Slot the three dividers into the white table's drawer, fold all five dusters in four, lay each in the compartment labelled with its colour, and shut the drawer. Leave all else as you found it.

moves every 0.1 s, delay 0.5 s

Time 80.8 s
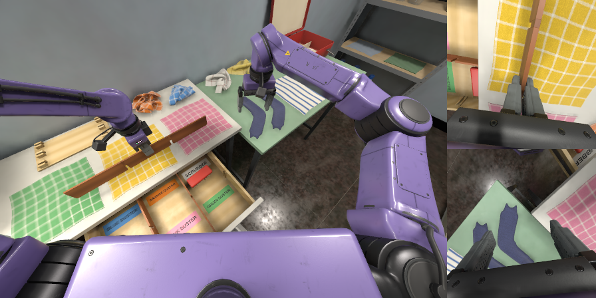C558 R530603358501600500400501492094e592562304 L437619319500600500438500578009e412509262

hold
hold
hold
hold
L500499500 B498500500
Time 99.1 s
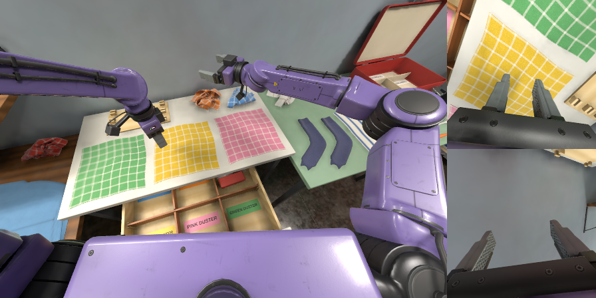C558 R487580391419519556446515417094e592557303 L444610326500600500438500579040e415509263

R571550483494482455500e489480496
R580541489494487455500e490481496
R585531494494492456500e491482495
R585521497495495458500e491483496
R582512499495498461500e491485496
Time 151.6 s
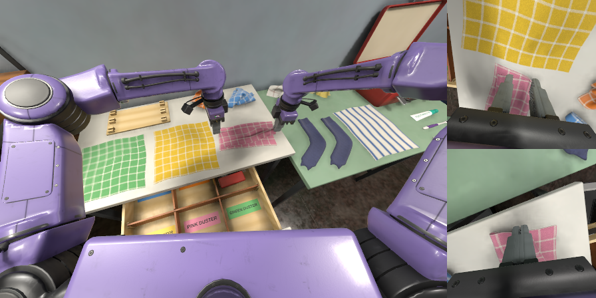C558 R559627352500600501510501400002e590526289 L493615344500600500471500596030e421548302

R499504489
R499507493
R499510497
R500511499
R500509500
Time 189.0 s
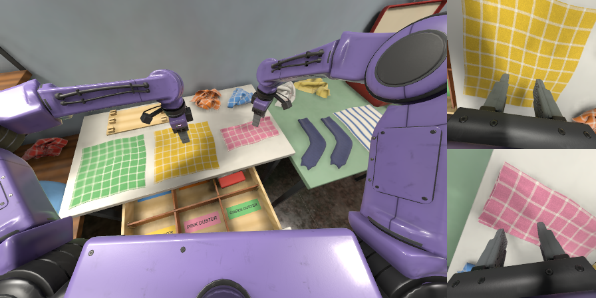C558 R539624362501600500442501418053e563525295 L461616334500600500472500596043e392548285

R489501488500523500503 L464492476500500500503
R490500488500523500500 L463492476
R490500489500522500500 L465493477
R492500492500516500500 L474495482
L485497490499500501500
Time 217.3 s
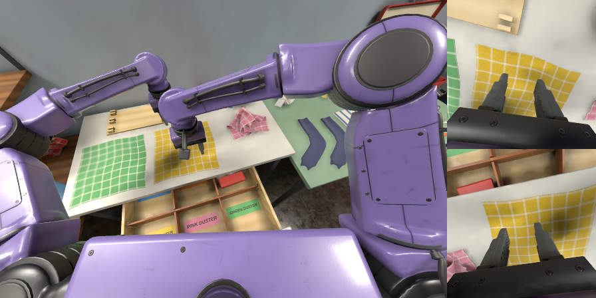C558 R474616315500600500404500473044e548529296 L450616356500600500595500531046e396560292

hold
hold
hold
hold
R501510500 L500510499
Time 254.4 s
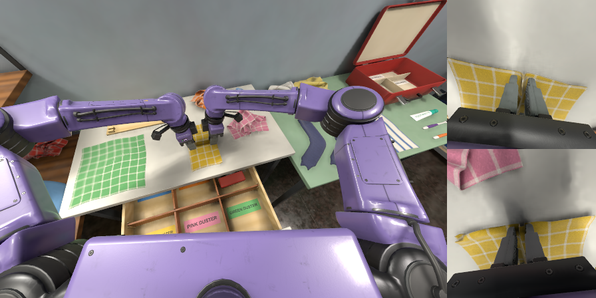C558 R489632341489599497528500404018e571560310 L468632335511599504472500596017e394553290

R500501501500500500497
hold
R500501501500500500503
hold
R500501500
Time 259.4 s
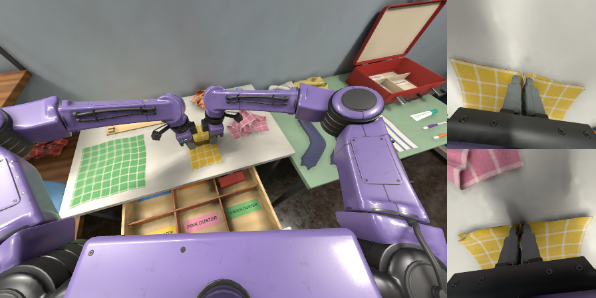C558 R489632341489599497528500404010e571560310 L468632335512599504472500596010e394553290

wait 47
R501483501 L499484501
R501465501e502484497 L499466501
R500448501e503476495 L500449501e498480490
R500441499e502474494 L500442499e498478489
R500440499 L500440498e500478489
R500443499 L500443499e501478490
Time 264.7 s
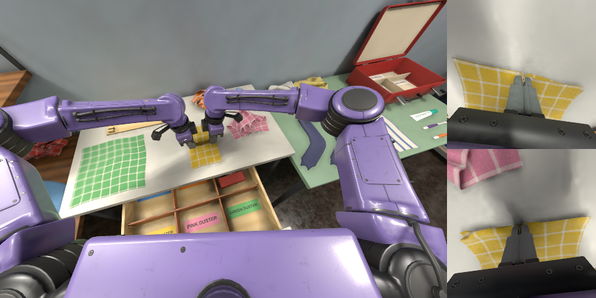C558 R489632341488599497528500404004e571560310 L469632335512599504472500596004e394553290

R500458500 L500458500
L500476500
hold
hold
hold
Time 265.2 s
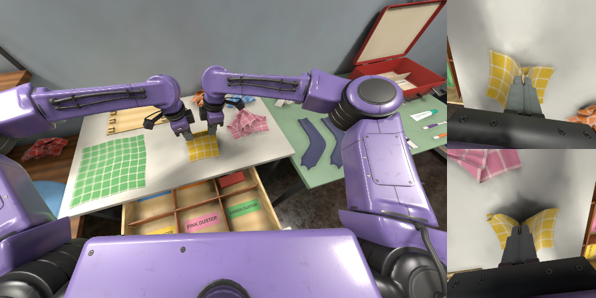C558 R489615341488599497528501404004e572552308 L468615335512599504472499596004e393547286

hold
hold
hold
hold
L500500500
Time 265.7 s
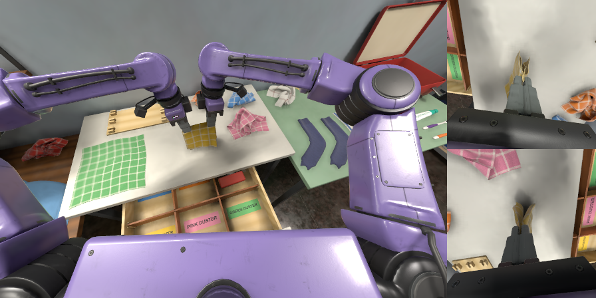C558 R489604341489599497528500404004e572547307 L468605335512599504472500596004e394543284

hold
hold
R497499492500502500500 L497499494500502500500
R493498481500506500500 L492499486500506500500
R489498470500510500500 L488498477500509500500
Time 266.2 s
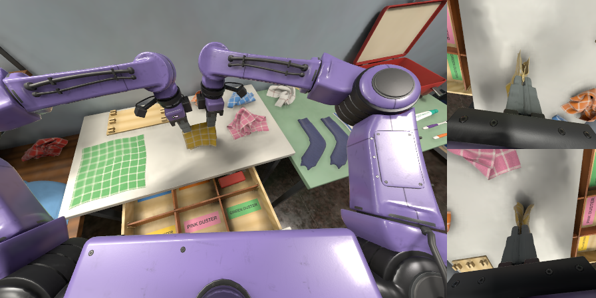C558 R489605341489599497528500404004e572547307 L468605335512599504472500596004e394543284

R486497463500512500500 L485497471500512500500
R485497460500512500500 L484497469500512500500
R485497460500512500500e496485494 L484497470500513500500
R485497460499513500500 L484498470499513500500
R485497460499513500500 L484497470499513501500
R485497460499513500500 L485497470499513500500e482511479
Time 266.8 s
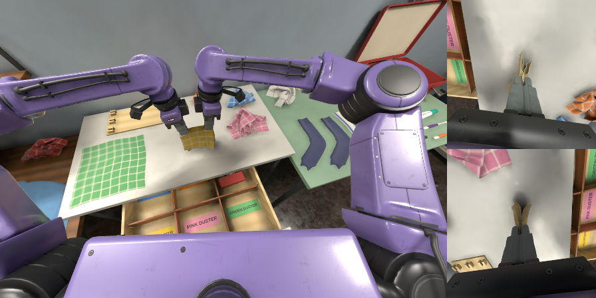C558 R487604334488599498520500402004e572544305 L466604329512599503480500598004e390543280

R485497460500513500500 L484497469500513501500e482512478
R485498459500512500500 L484497470500513500500
R485497460500512500500 L484497470500513500500
R488498467500510501500 L487498475499510500500
hold
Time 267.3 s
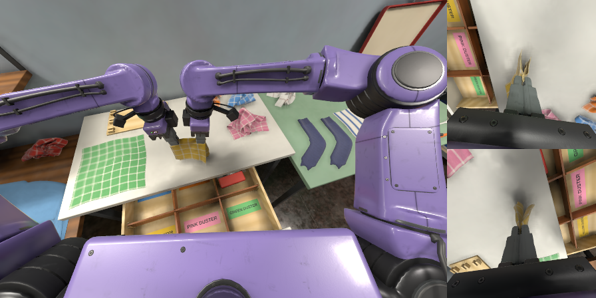C558 R481603319488599500503500400004e569537303 L459603318512599501497500600004e382546272

L497500492499503501500
R500500498499501500500
hold
hold
hold
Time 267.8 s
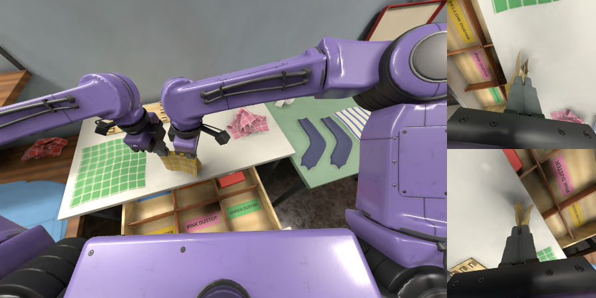C558 R476602305488599502488501401004e564530299 L454602307513599499512499599004e376550264

hold
hold
B498500502
B490500511
B477499527
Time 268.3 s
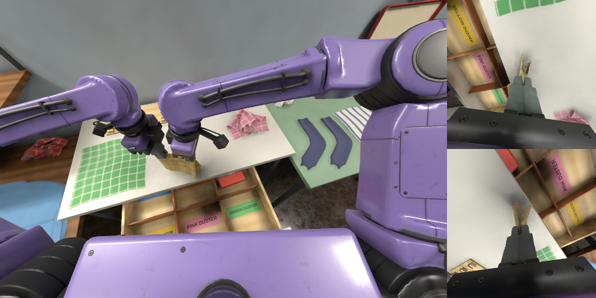C558 R475602304488599502487500401004e564530298 L454602307512599498513500599004e376550264

R499499497 L499499497 B463498548
R498498494e500503502 B450496567
R497498494 L497498495 B441495576
B436494581
B435494580
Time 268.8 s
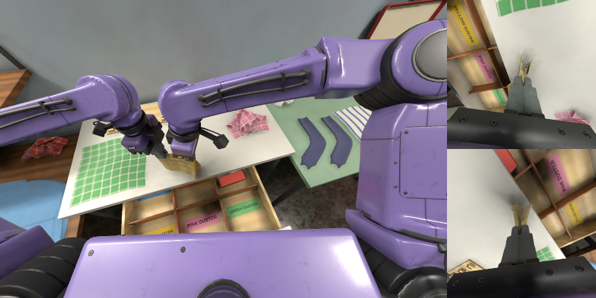C559 R475602304488599501487499401004e564530298 L454602306512599498513501599004e376550264

B438494575
B445495565
B456496551
B469497534
R502501504 B485498516
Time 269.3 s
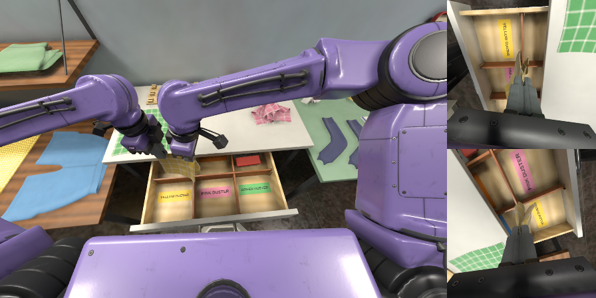C558 R475602304488599501487500401004e567530301 L454602307512599498513500599004e378550270

L502501504
hold
R502501503 L502501503
hold
R500499497
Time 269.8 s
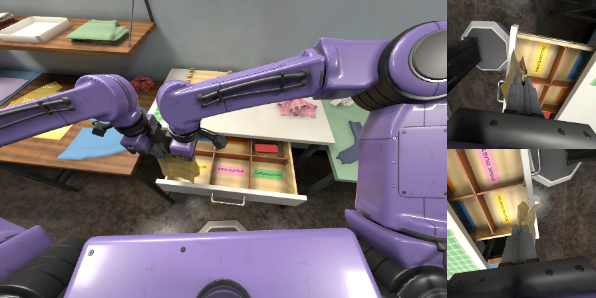C558 R475602304488599502487501401004e564531300 L453602307512599499513499599004e376550265

hold
hold
B500500500
hold
hold
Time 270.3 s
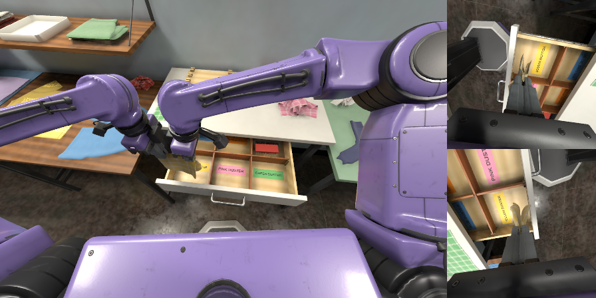C558 R475602304488599502487500401004e564530299 L454602307512599498513500599004e376550264

hold
hold
hold
hold
hold
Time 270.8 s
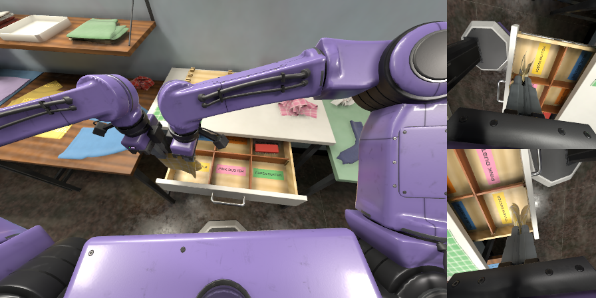C558 R475602304488599502487500401004e564530299 L454602307512599498513500599004e376550264

hold
hold
hold
hold
hold
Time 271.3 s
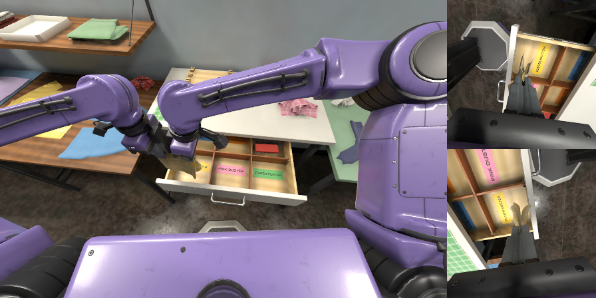C558 R475602304488599502487500401004e564530299 L454602307512599498513500599004e376550264

hold
hold
hold
hold
hold
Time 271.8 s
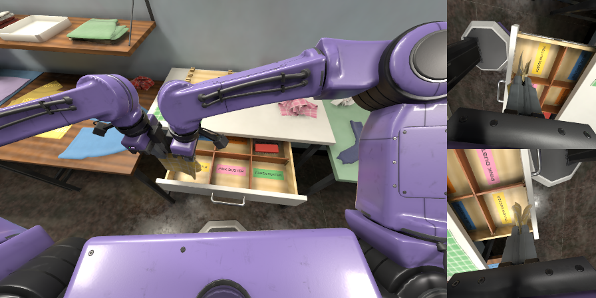C558 R475602304488599502487500401004e564530299 L454602307512599498513500599004e376550264

hold
hold
hold
hold
hold
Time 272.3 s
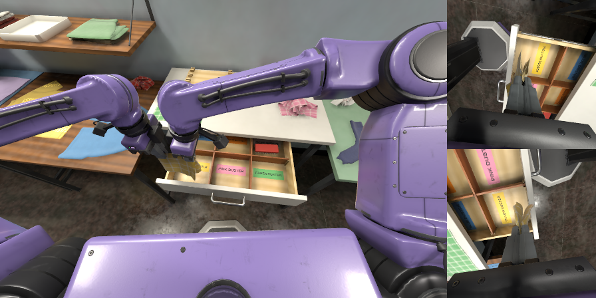C558 R475602304488599502487500401004e564530299 L454602307512599498513500599004e376550264

hold
hold
hold
hold
hold
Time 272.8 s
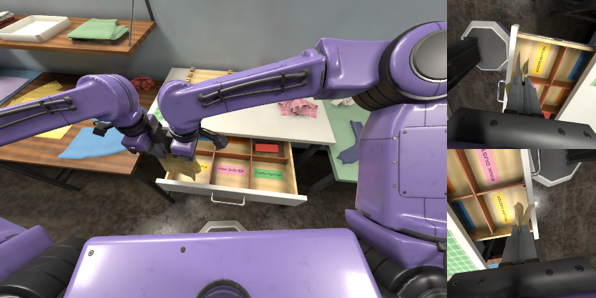C558 R475602304488599502487500401004e564530299 L454602307512599498513500599004e376550264

R501509503 L501509503
R502518507 L502518506
R503527509 L503527509
R503530511 L503530511
R503531511500499500500e501517510 L503530511
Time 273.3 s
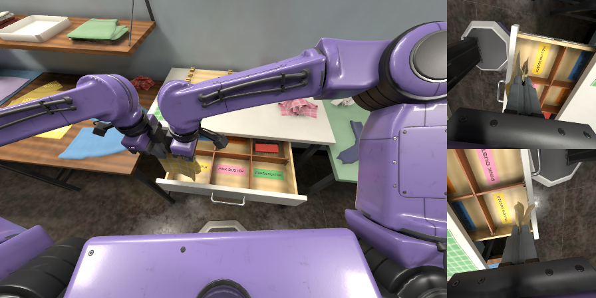C558 R475602304488599502487500401004e564530299 L454602307512599498513500599004e376550264

R503531510 L502531510
R502532503500499501500 L501532503
R501534497 L500534497
R500535491 L500535492
R499536489e492514507 L499536489
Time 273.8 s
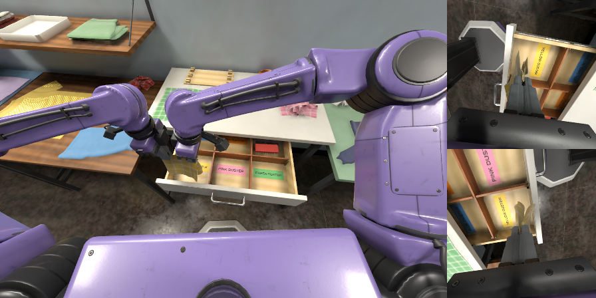C558 R476611307488599501487500401004e563534301 L455611310512599498513501599004e377552267

R499536488e490515507 L499536488e495517498
R499535490e490516507 L499535489
R500531499 L500531499500499500500
R501526511 L501525511
R503522521 L502522520
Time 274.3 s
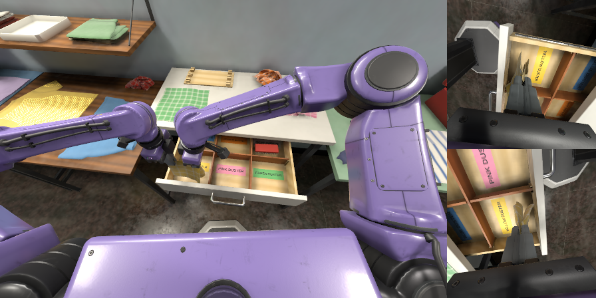C558 R476624307488599501488500401004e562540304 L455624309512599498513500599004e377556269

R504520525 L503520525
R504521526 L504521526
R503522525e501520506 L503522525
R503523524e500521506 L503523524
R503523524e500522506 L503523524
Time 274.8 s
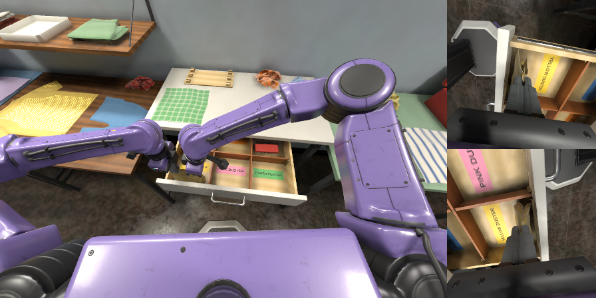C558 R476636307488599501488500401004e559546307 L455636310512599498512501599004e377561272

R503523524 L503523524
R503524524 L503523525
R504524523 L503524524
R503524523 L503524523e512514515
R503522522 L503522521
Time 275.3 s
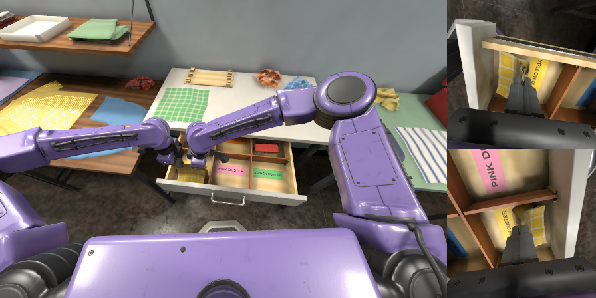C558 R478643316488599501488500401004e560552309 L456643319512599498512501599004e381562278

R503521519 L502520519
R502519517 L502519517
R502517515 L502517516
R501513511 L501513511
hold
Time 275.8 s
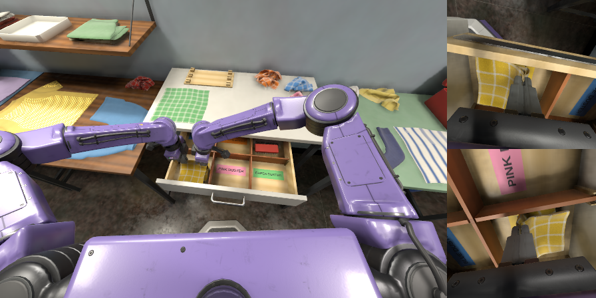C558 R479654326488599501488499401004e559561311 L457654329512599498512501599004e387567286

L500503502
hold
hold
hold
R501501501500500500508 L500500500500500500508
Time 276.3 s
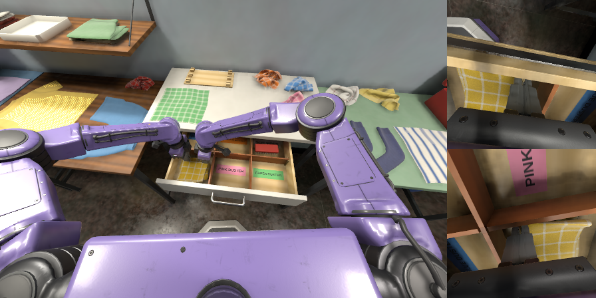C558 R479660331488599501488500401004e558566311 L458660334512599498512501599004e391570289

L500500501
hold
hold
R500499500500500500512 L501500500500500500512
hold
R500498501 L500499500
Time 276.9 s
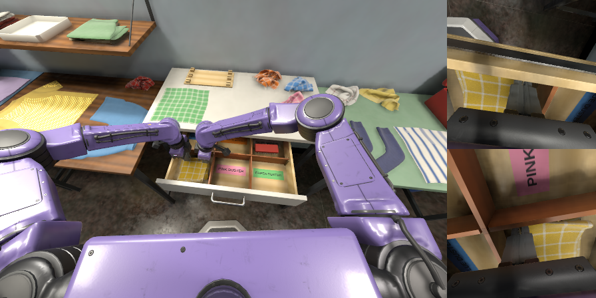C558 R480660332488599501488500401012e558566311 L458660334512599498512500599012e391570289

R500494501e502499500 L500494501
R500488501e503496500 L500487501
R500483500e504494500 L500482500
R500478499 L500478500
R500468498 L500468499
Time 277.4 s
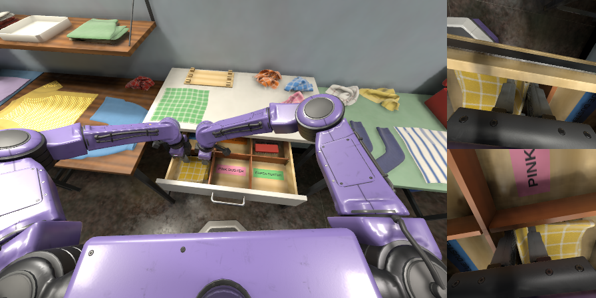C558 R480660332488599501488500401024e558566311 L458660335512599498512500599024e391570290

R500456498 L499457498e491484490
R501447498 L499447498e492479489
R501443497 L498443497500500500500e491478487
R501442497 L498441497e494475488
R501444497 L499444497e495477489
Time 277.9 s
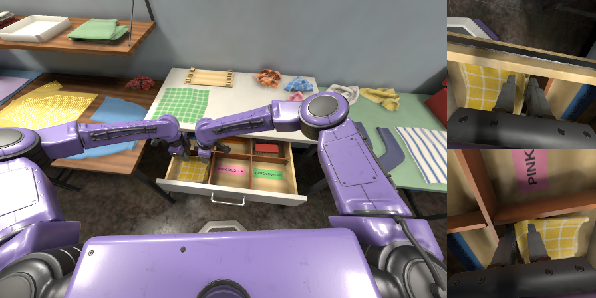C558 R480656332488599501488500401024e559564311 L458656335512599498512500599024e390568289

R501458498 L499459498
R501476498 L500476498
hold
hold
hold
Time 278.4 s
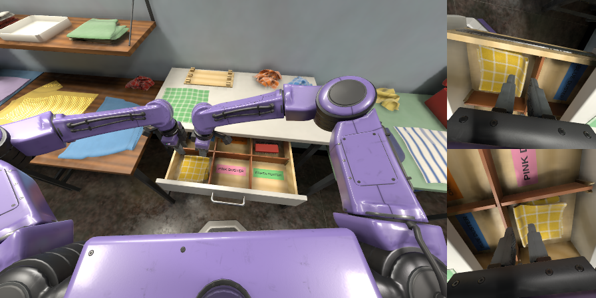C558 R480637331487599502488500401024e563553309 L457637334512599499512500599024e387560285

hold
R515495506500494499503 L507495502500494501503
R529489513500488498505e525503499 L514490503500488501504
R543485520500483498500 L520485504500482502500
R548483523500480498500 L524483503500480502500
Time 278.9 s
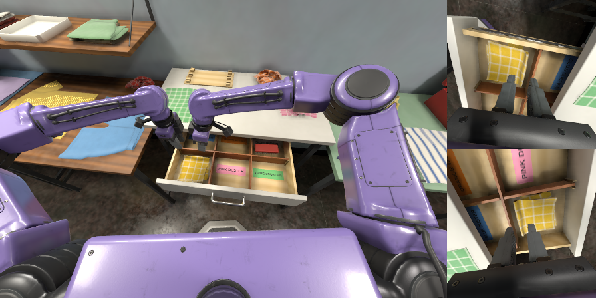C558 R480626331488599501488500401024e564548308 L457626333512599499512500599024e386556283

R549483524500479498500 L525482502500480502500
R547483525500479497504 L525483500500480502505
R546486527500480497500e528506495 L525486499500479502500
R545490528500480497500e525510496 L526490498500479502500
R545495530501480498500 L527494497499479502500
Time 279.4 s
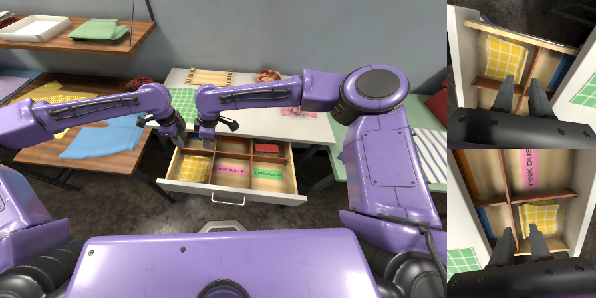C558 R489623335489599500500500400029e573548307 L461623334511599500500500600028e390552285

R544498531501479498504 L529497496499480502504e525487512
R542500532501479498500 L530499495499480502500e527488512
R540500532501479497500 L531500494499480502500e529488512
R539501533501480497500 L532500493499480502500e532487511
R538500534502480497504 L534500492499479502504e534486510
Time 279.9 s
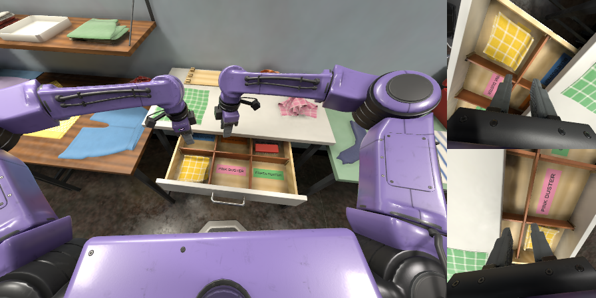C558 R507617345492600498527500404033e584551305 L471618334507600502472500596033e399544289

R536500534502480498500 L537501492499479502500
R533500533502480498500 L540500492499479501500
R529501531502480498500 L543500495499480501500
R526501529502479498504 L546500497498480501504e547493509
R523500527502479498500 L549501499498480501500e550497509
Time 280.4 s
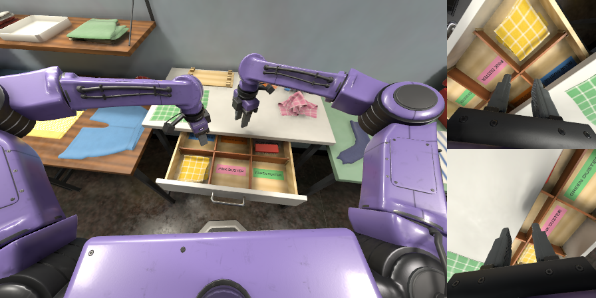C558 R522617357496600497553500415041e589555305 L483617332504600502447500585041e410539294

R521500524502480499500 L548501500498481501500e549500507
R515500517502486499500 L536500500499486500500
L521500500
hold
hold
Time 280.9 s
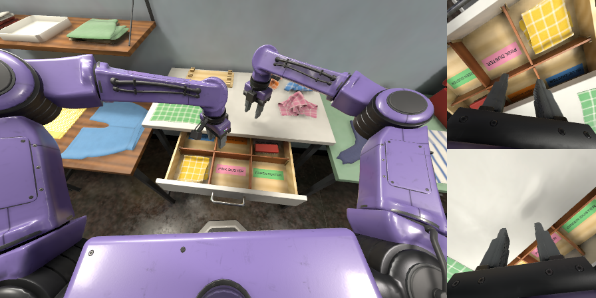C558 R534617370499600498574500433045e588559306 L498617330501600501426500567045e428535297

hold
L500500500500500500500
B501500501
B507500508
B518500522
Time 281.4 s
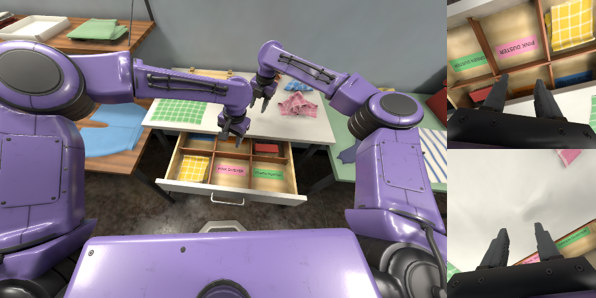C558 R539617375500600500583500445045e587560306 L509617330500600500417500555045e437535298

R498501502 B531501539
B543502554
R496503505 L497502504 B552503565
B559504572
B562504576
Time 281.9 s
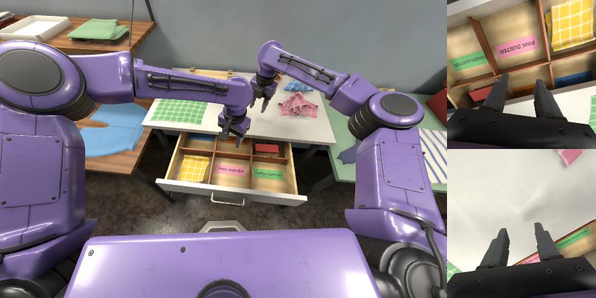C558 R539617375500600500583500445045e587560307 L509617330500600500417500555045e437535299

B562504575
B558504571
R499499499500499500500 B552503564
B542503551
R501498497 B531502537
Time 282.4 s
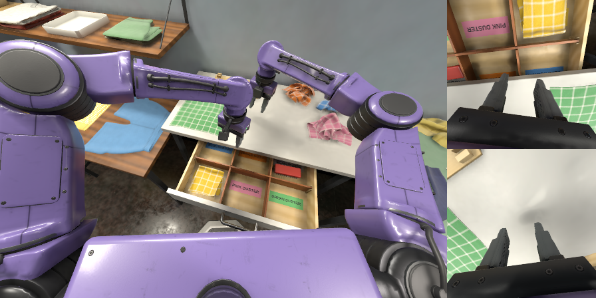C558 R538617375500600500583500445045e584560312 L509617330500600500417500555045e434535299

B517501520
L502498497
R504498497500501500500
hold
hold
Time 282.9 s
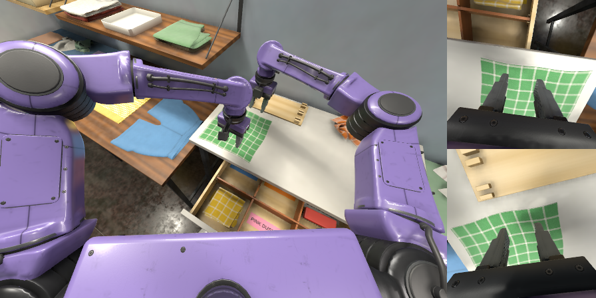C559 R539618375500600499584500445045e586560307 L509618330500600499417501555045e436535297

R499501501500500500500
hold
hold
hold
hold
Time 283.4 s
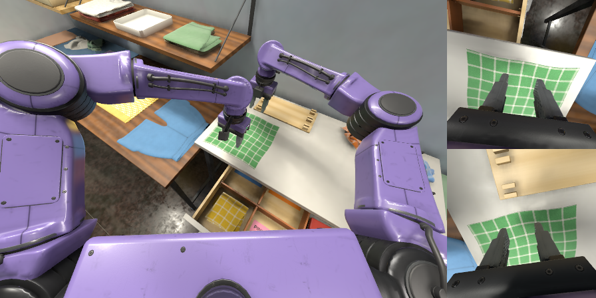C558 R539617375500600500584500445045e586560307 L509617330500600500417500555045e437535299

hold
R498512500 L499512500
R498524499 L499524500
R497536499 L498536500
R497538500 L498539501e504517509
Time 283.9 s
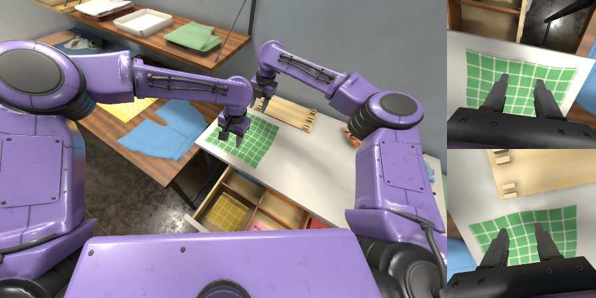C558 R539617375500600500584500445045e587560306 L509617330500600500417500555045e437535298

R497532500 L498532501e503515508
R498522500 L499522500e502512506
R499514499 L500513499
R500509499 L500509499
hold
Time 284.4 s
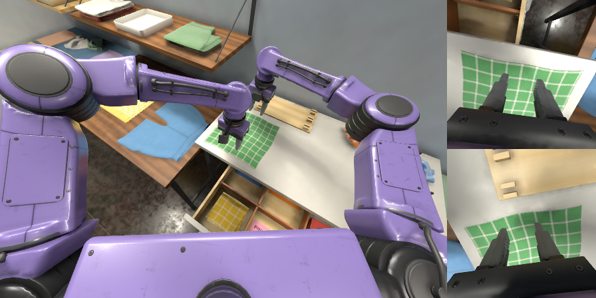C558 R538624375500600500584500445045e587564307 L509624330500600500417500555045e438538300

R500503500
hold
R500502500500500500490 L500502500500500500490
hold
hold
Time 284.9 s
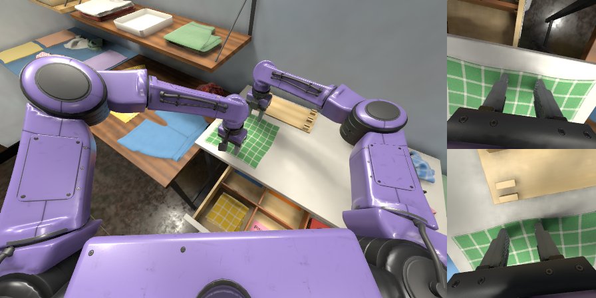C558 R538632375500600500584500445045e586566307 L509632330500600500417500555045e439541302

hold
R500502500500500500492 L500502500500500500492
hold
hold
hold
